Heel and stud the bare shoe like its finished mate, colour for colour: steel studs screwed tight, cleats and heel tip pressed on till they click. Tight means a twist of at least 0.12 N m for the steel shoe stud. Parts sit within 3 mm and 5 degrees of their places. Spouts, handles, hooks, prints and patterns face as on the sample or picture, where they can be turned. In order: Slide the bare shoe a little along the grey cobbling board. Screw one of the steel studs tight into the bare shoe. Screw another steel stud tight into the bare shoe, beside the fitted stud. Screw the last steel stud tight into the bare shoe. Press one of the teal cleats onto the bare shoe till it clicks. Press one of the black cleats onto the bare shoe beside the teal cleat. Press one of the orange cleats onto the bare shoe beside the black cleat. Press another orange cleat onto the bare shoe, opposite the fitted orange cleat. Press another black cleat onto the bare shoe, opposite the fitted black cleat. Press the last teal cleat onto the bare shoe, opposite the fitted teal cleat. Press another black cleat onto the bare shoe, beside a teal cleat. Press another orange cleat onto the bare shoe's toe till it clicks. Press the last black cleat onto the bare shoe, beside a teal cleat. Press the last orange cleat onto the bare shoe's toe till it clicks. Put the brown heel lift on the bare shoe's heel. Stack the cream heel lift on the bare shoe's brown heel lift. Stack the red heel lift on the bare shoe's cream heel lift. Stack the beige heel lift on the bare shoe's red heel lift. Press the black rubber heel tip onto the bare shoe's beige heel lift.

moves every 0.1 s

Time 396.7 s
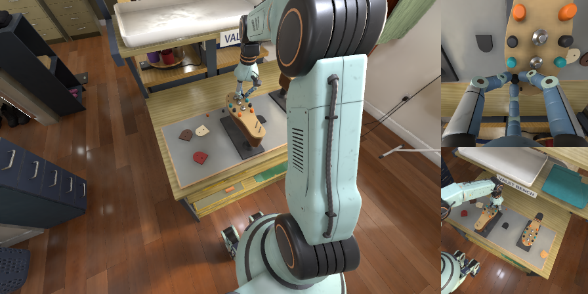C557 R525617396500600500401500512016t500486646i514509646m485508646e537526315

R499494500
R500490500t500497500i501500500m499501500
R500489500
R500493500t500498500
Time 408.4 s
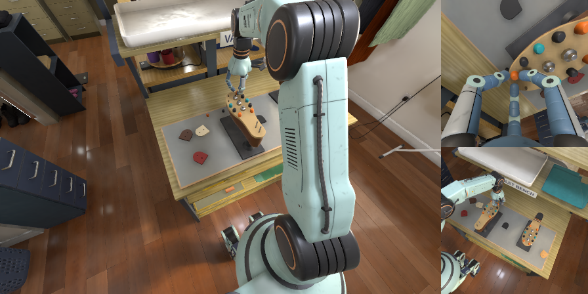C557 R519614402500600500432500426020t500482646i516509646m485508647e534530320

R500492500t500499500
Rm499501500
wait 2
R500501500t500504500i496498500m504498500
hold
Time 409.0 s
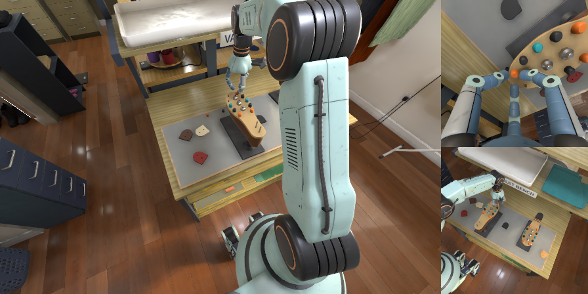C557 R519613402500600500432500426020t500482646i516509647m484509647e534530319

R500501500t500504500i496498500m504498500
R500501500t500504500i496498500m504497500
R500502500t500504500i496498500m504497500
Rt500504500i496498500m505497500
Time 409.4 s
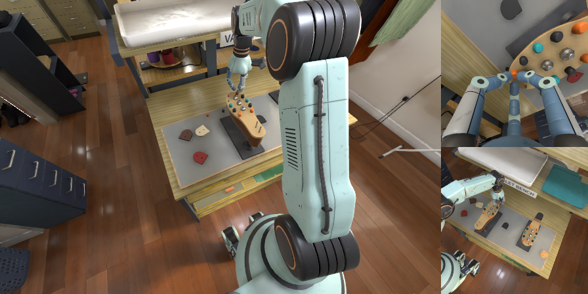C557 R519614402500600500432500426009t500487646i511506647m489506647e534530319

R500501500t500504500i496497500m505498500
R500502500t500504500i496497500m505498500
R500506500t500505500i495497500m505498500
R500510500t500505500
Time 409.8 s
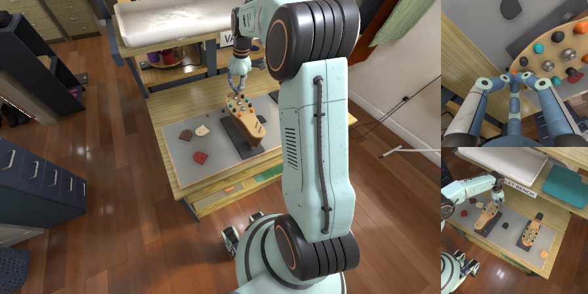C557 R519615402500600500432500426001t500492647i508504647m493504648e534530320

R500511500t500502499i496498498m504497498
R500515500t500505496i491496494m509495494
hold
R501513501
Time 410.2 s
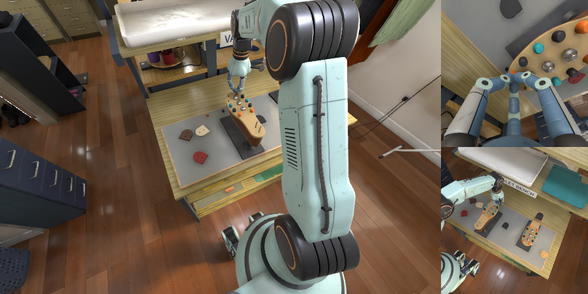C557 R518616402500600500432500426000t500492646i508503646m493503646e534530320

Ri491497496
R501513501
R501510501499501500500t500505498m508496496
R499497499499508500500t500499499i497500498m502500498
R495483495499517499500t500488500i508506500m491506500
